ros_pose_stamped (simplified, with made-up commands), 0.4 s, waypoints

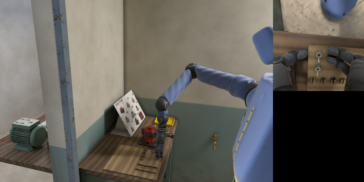R 610 -236 10, 0 5 -100, -12 99 5, 57, tips 0 -45 162, 15 35 161, -15 35 161. Base. Camera 295 1045 882, 35 -89 -30, -93 -37 1
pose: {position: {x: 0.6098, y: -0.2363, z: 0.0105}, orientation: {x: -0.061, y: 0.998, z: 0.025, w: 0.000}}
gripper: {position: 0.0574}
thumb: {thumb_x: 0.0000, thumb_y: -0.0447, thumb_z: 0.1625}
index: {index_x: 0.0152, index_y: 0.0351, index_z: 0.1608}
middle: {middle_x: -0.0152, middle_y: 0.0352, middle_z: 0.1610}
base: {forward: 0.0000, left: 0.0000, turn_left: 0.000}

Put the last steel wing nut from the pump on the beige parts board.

pose: {position: {x: 0.6096, y: -0.2356, z: 0.0152}, orientation: {x: -0.060, y: 0.998, z: 0.025, w: -0.002}}
gripper: {position: 0.0501}
thumb: {thumb_x: 0.0000, thumb_y: -0.0371, thumb_z: 0.1604}
index: {index_x: 0.0152, index_y: 0.0354, index_z: 0.1611}
middle: {middle_x: -0.0152, middle_y: 0.0355, middle_z: 0.1613}
base: {forward: 0.0000, left: 0.0000, turn_left: -0.001}
